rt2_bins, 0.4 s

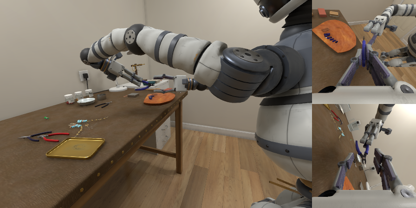R 467 262 137, 27 96 7, 30 -15 94, 55. L 479 358 160, 5 -84 -54, -94 -22 26, 9. Camera -208 487 260, 91 -29 -30, -32 -95 -6

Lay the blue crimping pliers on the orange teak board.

0 134 151 130 128 128 128 138 128 128 128 128 128 128 255
